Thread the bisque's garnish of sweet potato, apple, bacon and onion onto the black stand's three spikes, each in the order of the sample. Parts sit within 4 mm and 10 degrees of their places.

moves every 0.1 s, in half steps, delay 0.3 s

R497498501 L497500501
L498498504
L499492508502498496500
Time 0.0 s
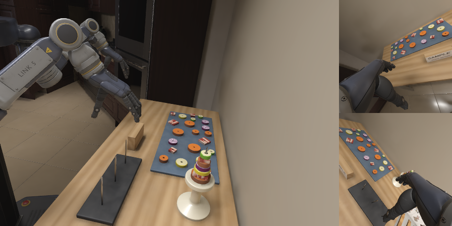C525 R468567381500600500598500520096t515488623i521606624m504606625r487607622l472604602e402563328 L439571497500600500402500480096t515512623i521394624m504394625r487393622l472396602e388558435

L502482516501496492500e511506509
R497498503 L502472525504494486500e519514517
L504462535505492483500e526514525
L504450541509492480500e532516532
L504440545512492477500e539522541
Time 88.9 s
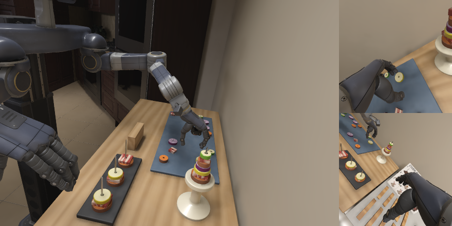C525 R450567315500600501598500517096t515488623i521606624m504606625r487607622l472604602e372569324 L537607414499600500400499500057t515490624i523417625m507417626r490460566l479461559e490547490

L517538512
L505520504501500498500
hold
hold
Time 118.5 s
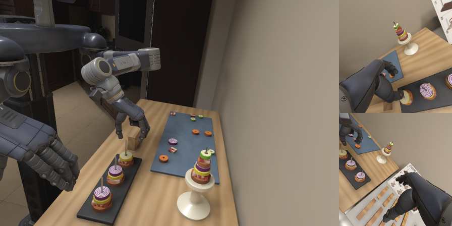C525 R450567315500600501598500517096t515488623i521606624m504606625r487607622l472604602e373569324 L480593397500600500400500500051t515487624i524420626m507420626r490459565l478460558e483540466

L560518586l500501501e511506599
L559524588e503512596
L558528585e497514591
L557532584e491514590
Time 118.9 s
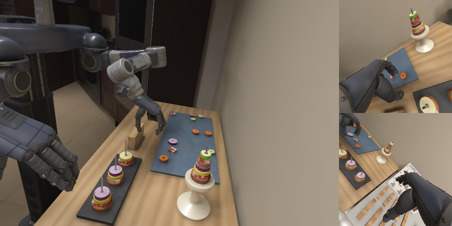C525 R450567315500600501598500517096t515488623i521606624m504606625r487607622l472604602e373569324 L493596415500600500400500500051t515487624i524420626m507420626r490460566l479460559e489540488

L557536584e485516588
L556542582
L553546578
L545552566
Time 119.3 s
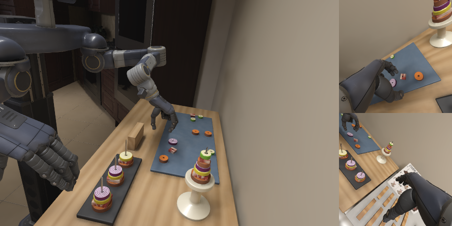C525 R450567315500600501598500517096t515488623i521606624m504606625r487607622l472604602e373569324 L506603433500600500400500500051t515487624i524420626m507420626r490460566l479461560e488543509

L535554553e485522539
L520546533
L508534517
L502518505
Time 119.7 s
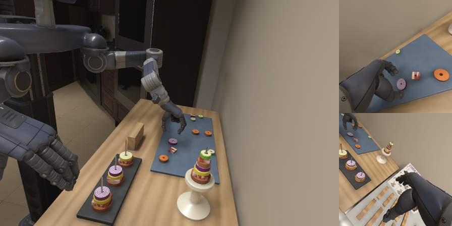C525 R450567315500600501598500517096t515488623i521606624m504606625r487607622l472604602e373569324 L517614448499600500400499500051t515487624i524420626m507420626r490460566l479461560e484549525

L501506503
hold
hold
L497522501t500496500i500505500m499505500
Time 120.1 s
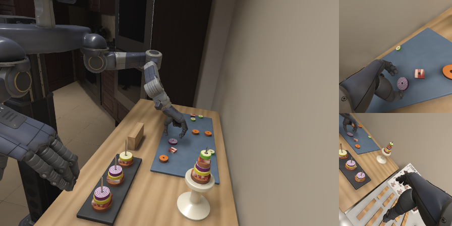C525 R450567315500600501598500517096t515488623i521606624m504606625r487607622l472604602e373569324 L520620451500600500400500500051t515487624i524420626m507420626r490460566l479461560e483552529

L497542501t500495500
L499544502t500495500i500505500m500506500
L499530502501500498500t500495500i500506500m500506500e503512493
L497516503t500496500i500506500m500506500
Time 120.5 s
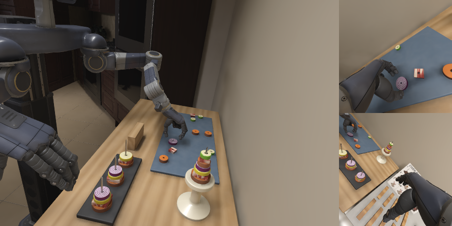C525 R450567315500600501598500517096t515488623i521606624m504606625r487607622l472604602e373569324 L519623451500600500400500500047t515485624i524422626m506422626r490460566l479461560e483553529

L497504501t500496500i500506500m500506500
Lt500501500m500501500
L499500502t500496499i499503499m500502499r500500499l500500499
L498488504t501491498i499504498m500504498r500500497l501500497
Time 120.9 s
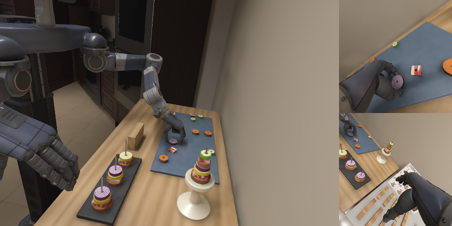C525 R450567315500600501598500517096t515488623i521606624m504606625r487607622l472604602e373569324 L519629451500600500400500500037t515480625i524429626m506429626r490460566l479461560e484557527

L497470501i499503499
L493448497t501490499i500504500m500504499r500500497l501499497
L485432489i500505500r500500497l501499497e502464496
L469424475t500494499i500504499m500503499e507458479
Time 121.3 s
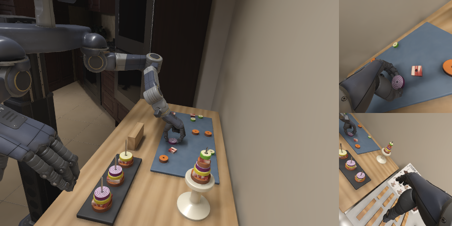C525 R450567315500600501598500517096t515488623i521606624m504606625r487607622l472604602e373569324 L520627451500600500400500500035t515480624i524430625m506430625r490460564l479461558e484557528

L455424458r500500497l500500498e513460466
L443430446l500499498e517466446
L435438440t501492499r500499498e519472438
L432446437t501491499i499504499m500504499r500499498e517472427
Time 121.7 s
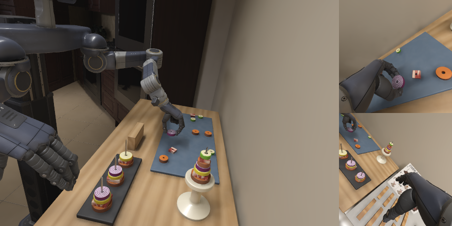C525 R450567315500600501598500517096t515488623i521606624m504606625r487607622l472604602e373569324 L515612447501600500400501500034t515480624i524430626m506430625r490460561l479460555e484550526

L428454435l500499498e515478417
L425464432r499499498e512484409
L424472431e507488405
L424482431e501492400
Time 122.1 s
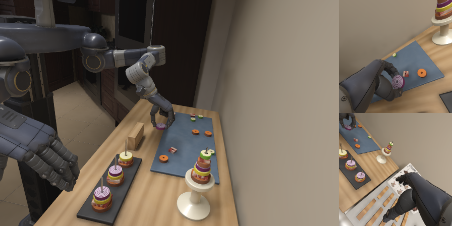C525 R450567315500600501598500517096t515488623i521606624m504606625r487607622l472604602e373569324 L501600434501600500400501500034t515479624i524430625m506430625r490459559l479459553e488542513

L424490431r500499499e490478399
L429500433t500492499e481470404
L438506444e480484417
L454512460e487504442
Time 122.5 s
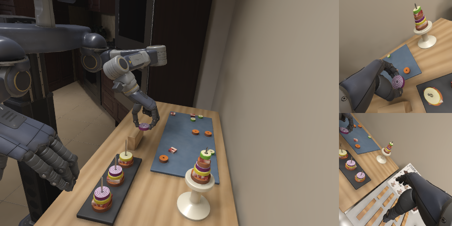C525 R450567315500600501598500517096t515488623i521606624m504606625r487607622l472604602e373569324 L484595418501600500400501500034t515479624i524430625m506430625r490458557l479458551e489539493

L472518479499500502500m500503500e492512464
L488512492t501494499i500503500m500502500
Lr500500501l500500501
Lm500503499
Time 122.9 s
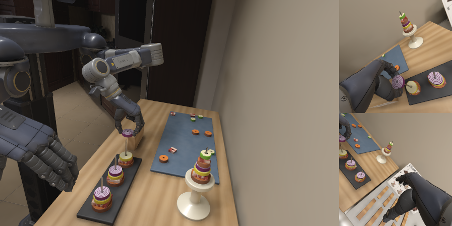C525 R449567315500600501598500517096t515488623i521606624m504606625r487607622l472604602e373569324 L473597407501600501400501500034t515480624i524430625m506430625r490458556l479458551e485536475

hold
hold
L499504502
L501512503
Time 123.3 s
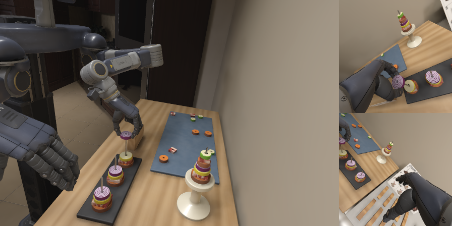C525 R450567315500600501598500517096t515488623i521606624m504606625r487607622l472604602e373569324 L472598406500600500400500500034t515480624i524430626m506430626r490458557l478458552e485537473

L501520503
L500524504
L498530504
L498536504
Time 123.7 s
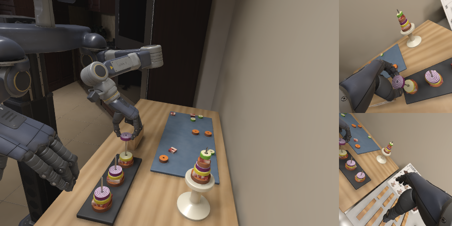C525 R450567315500600501598500517096t515488623i521606624m504606625r487607622l472604602e373569324 L472599406500600500400500500034t515480624i524430626m506430626r490458558l478458552e485538472

L499542502
L499546502e500520491
L498548504e501518494
L498546504
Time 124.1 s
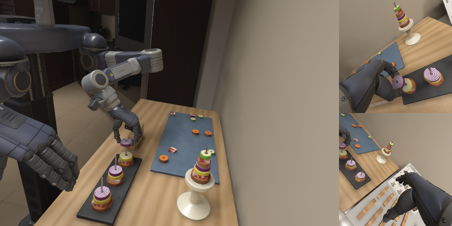C525 R450567315500600501598500517096t515488623i521606624m504606625r487607622l472604602e373569324 L472607406500600500400500500034t515480624i524430626m506430626r490458558l478458552e485542472

L499530502
L499514502
L498504504
hold
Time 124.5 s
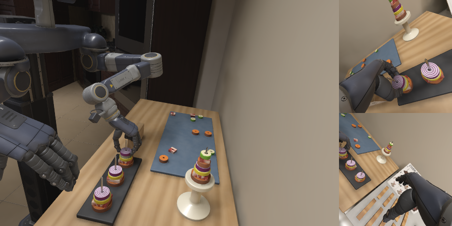C525 R450567315500600501598500517096t515488623i521606624m504606625r487607622l472604602e373569324 L472617406500600501400500500034t515480624i524430626m506430626r490458558l478458552e486547470

hold
L499500502t500495499i499503499m500502499r500500501l500501501
Lt500498500i500501500m500501500r500500501l500500501
Lt500501500i500499500m500499500r500500499l500499500
L497496503t500502500i500497500m500498500r500500499l500499499
L497484503t500503500i500496500m500496500
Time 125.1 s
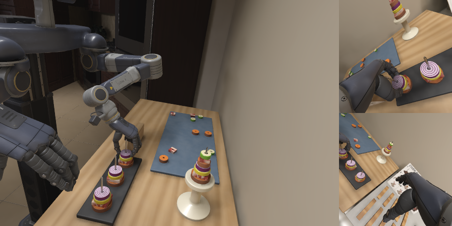C525 R450567315500600501598500517096t515488623i521606624m504606625r487607622l472604602e373569324 L472618406500600500400500500035t515480624i524430626m506430625r490458558l478459553e486548470

L499468502t500504500i500495500m500495500
L499446502t500503500i500495500m500494500r500501504l500500501e500472509
L500426504t500501500m500496500l501503503e496456509
L507412510l501502503e497448521
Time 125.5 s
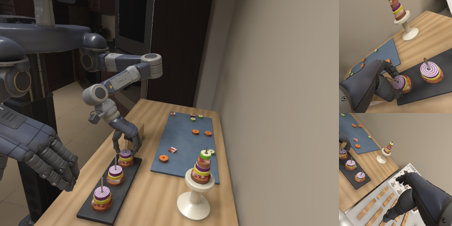C525 R450567315500600501598500517096t515488623i521606624m504606625r487607622l472604602e373569324 L472616406500600500400500500040t515482624i524427626m506427626r490458557l478458552e486547470

L519408517r500500502l501502505
L546434540r500500502
L572468560r500500502l500501504
L586492571r500500502l500500502e514496602
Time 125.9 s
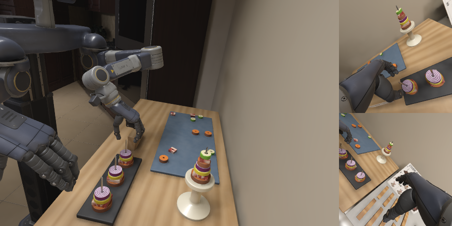C525 R450567315500600501598500517096t515488623i521606624m504606625r487607622l472604602e373569324 L474600407500600500400500500047t515484624i524423626m506422626r490459561l478460555e485539473

L588500572r500500502e505496601
L586502571e499500596
L586504571r500501501e493504589
L586506571r500501501
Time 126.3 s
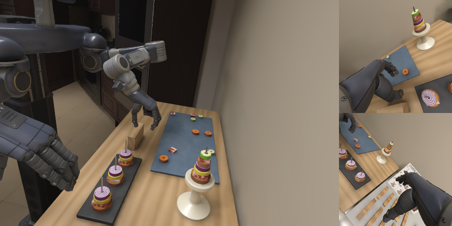C525 R450567315500600501598500517096t515488623i521606624m504606625r487607622l472604602e373569324 L489593419500600500400500500047t515484625i524423626m506422626r490459564l478461559e488535491

L586510571
L586512571e484516570
L587514570e483514563
L585516569e484516550
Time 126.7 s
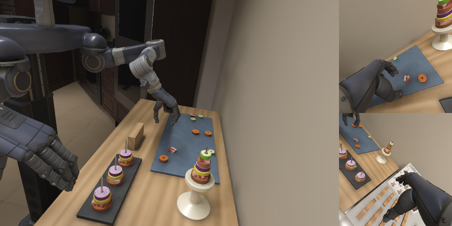C525 R450567315500600501598500517096t515488623i521606624m504606625r487607622l472604602e373569324 L509595434500600500400500500047t515484625i524423626m506422626r490460565l478461559e487536511

L583520570e485524548
L583522570e487524538
L585526571e489522530
L585528569
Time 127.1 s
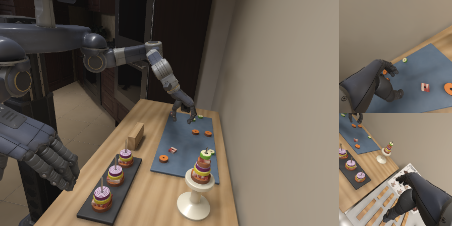C525 R450567315500600501598500517096t515488623i521606624m504606625r487607622l472604602e373569324 L528598449499600500400499500047t515484625i524423626m506422626r490460566l478461559e483539525

L582530567
L580534566
L578538565e501530503
L571546558e505528494
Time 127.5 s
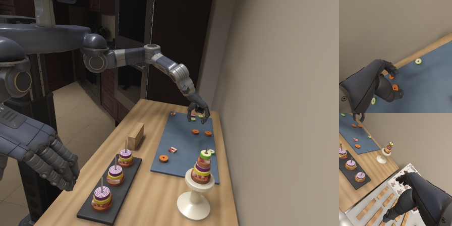C525 R450567315500600501598500517096t515488623i521606624m504606625r487607622l472604602e373569324 L547604463499600500400499500047t515484625i524423626m506422626r490460566l478461559e481545532

L557548545
L533546528
L516536514
L504520506
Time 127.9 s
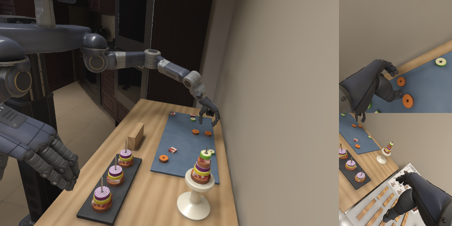C525 R450567315500600501598500517096t515488623i521606624m504606625r487607622l472604602e373569324 L564614476499600500400499500047t515484625i524423626m506422626r490460566l478461559e481551532

L499504502
hold
hold
hold
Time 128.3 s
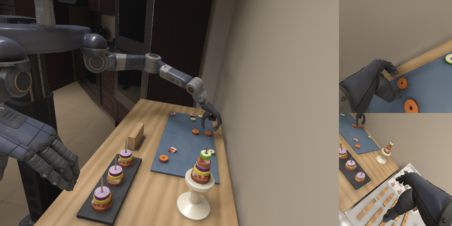C525 R450567315500600501598500517096t515488623i521606624m504606625r487607622l472604602e373569324 L567620479500600500400500500047t515484625i524423626m506422626r490460566l478461559e482557531

hold
L498498499
hold
hold
L497500501
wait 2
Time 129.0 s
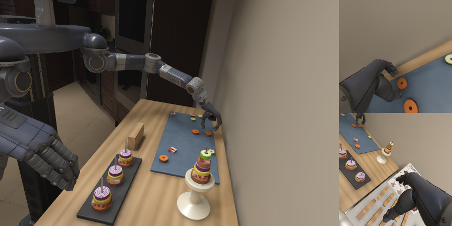C525 R450567315500600501598500517096t515488623i521606624m504606625r487607622l472604602e373569324 L567620478500600500400500500047t515484625i524423626m506422626r490460566l478461559e482557531

L497522501t500495500i500506500m500506500
L497542501
L499544502t500495500i500506500m500506500
L499532502t500495500i500506500m500506500
L497516501t500496500i500506500m500506500e502504495
Lt500496500i500506500m500506500
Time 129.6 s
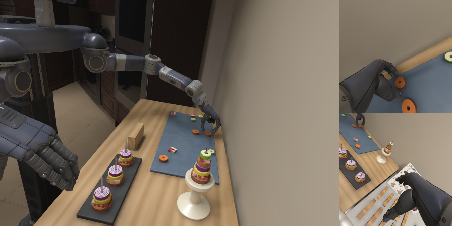C525 R450567315500600501598500517096t515488623i521606624m504606625r487607622l472604602e373569324 L567625478500600500400500500039t515481625i524427626m506426626r490460566l478461559e482560531

Lt500499500i500502500m500501500
L497500501t501494499i499503499m500502499
L497488501t501489498i499504498m500503498r500500497l501500497
L496468500t501490498m500504498
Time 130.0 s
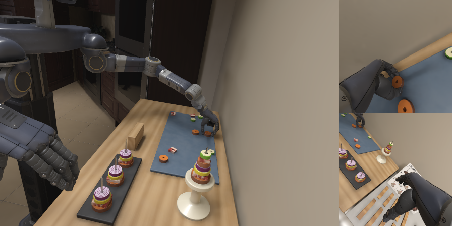C525 R449567315500600501598500517096t515488623i521606624m504606625r487607622l472604602e373569324 L567629478500600500400500500031t515478625i524432626m506432626r490460566l478461559e482561530

L491446491t501489498i499506499m500505499r500500497
L480432480m500505499r500500497l501499498e502460501
L461434459
L445442436r500500497l500500498
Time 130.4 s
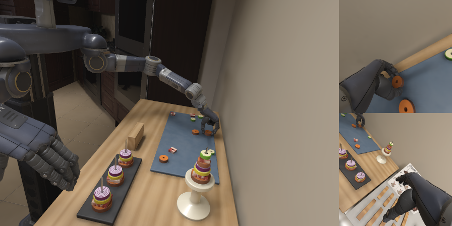C525 R450567315500600501598500517096t515488623i521606624m504606625r487607622l472604602e373569323 L567626478500600500400500500030t515477625i524432625m506432625r490460563l479461557e482560531

L434456422r500500497l500500498
L431466419e513474471
L429470418r500499498l500499498e513470466
L429470418e516476459
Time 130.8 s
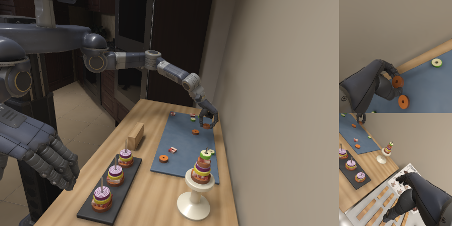C525 R450567315500600501598500517096t515488623i521606624m504606625r487607622l472604602e373569324 L560613470500600500400500500030t515477625i524432626m506432626r490460561l479460555e482552531

L429472418e517480453
L430474416r499499498l500499499e517484446
L429478418e516484439
L427478417e515484432
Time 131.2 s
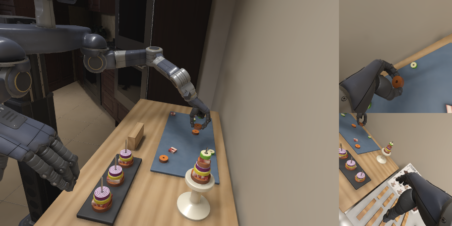C525 R450567315500600501598500517096t515488623i521606624m504606625r487607622l472604602e373569324 L544606452500600500400500500030t515477625i524432626m506433626r491459558l479459552e485546524

L427478417r500498499e513488427
L427480417e510490423
L429482418e506492417
L427484417e502494413
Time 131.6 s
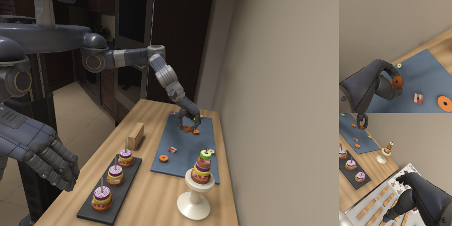C525 R450567315500600501598500517096t515488623i521606624m504606625r487607622l472604602e373569324 L529601433500600500400500500030t515477625i524432626m506433626r490458556l478458551e488542511

L427488417e496496411
L427488417e491498408
L427490417e484500408
L427492417e478502407
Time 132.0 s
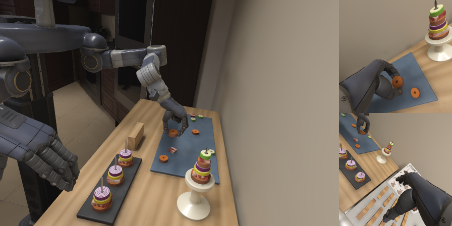C525 R450567315500600501598500517096t515488623i521606624m504606625r487607622l472604602e373569324 L513597415500600500400500500030t515477625i524432626m506433626r490457556l478458551e489540494

L427494417e470502406
L427496417e464508405
L427498417e456508408
L427500417e447506408
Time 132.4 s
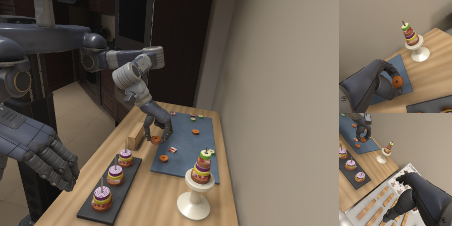C525 R450567315500600501598500517096t515488623i521606624m504606625r487607622l472604602e373569324 L498595396500600501400500500030t515477625i524432626m506433626r490457556l478458551e485539474

L427500417
L429500418
L433502424
L440506434
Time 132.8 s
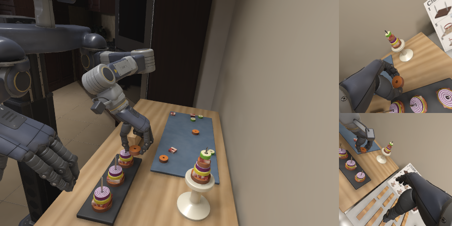C525 R450567315500600501598500517096t515488623i521606624m504606625r487607622l472604602e373569324 L482595378500600501400500500030t515477625i524432626m506433626r490457556l478458551e476540454

L458512453
L475514473e464510473
L489510491e483502490
hold
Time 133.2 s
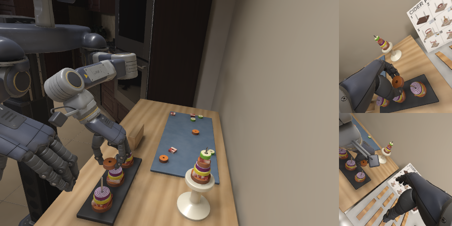C525 R450567315500600501598500517096t515488623i521606624m504606625r487607622l472604602e373569324 L467596361500600501400500500030t515477625i524432626m506433626r490457556l478458551e460544437

hold
Lt500490498l500500499
hold
hold
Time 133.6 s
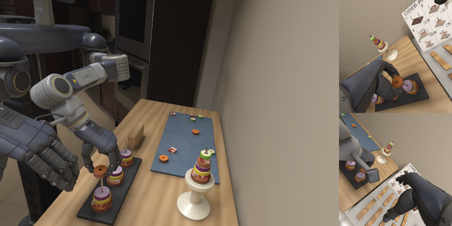C525 R450567315500600501598500517096t515488623i521606624m504606625r487607622l472604602e373569324 L464598357500600501400500500030t515477625i524432626m506433626r490457556l478458551e456545433

hold
hold
hold
L501504507
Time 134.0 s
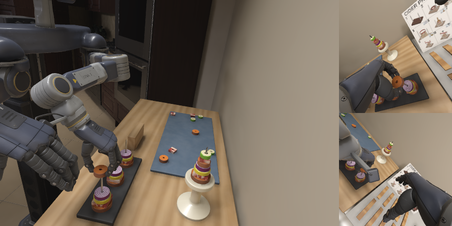C525 R450567315500600501598500517096t515488623i521606624m504606625r487607622l472604602e373569324 L464598357500600500400500500030t514477625i524433626m506432626r490457556l478458551e456545434

L503512508
L502518505
L498524504
L498534504
L498544504
L500552504
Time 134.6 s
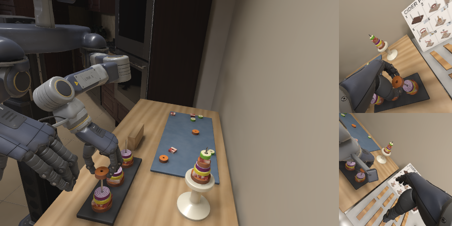C525 R450567315500600501598500517096t515488623i521606624m504606625r487607622l472604602e373569324 L465600357500600500400500500030t514477625i524433626m506432626r490457556l478458551e457546434

L500554504
L498538504
L498518504e498506499
Le498498499
